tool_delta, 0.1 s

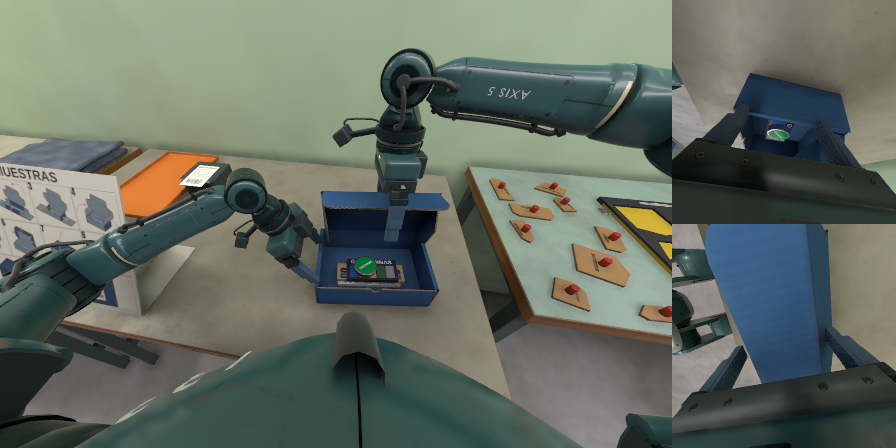R 92 283 301, 0 99 -15, 3 15 99, 110. L -46 409 293, 48 87 -1, 3 0 100, 94. Base. Head 4 46. Camera 497, 0 72 69, 100 0 0

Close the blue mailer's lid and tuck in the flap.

R500475521510501500492 L505499510500502500499 B500500500
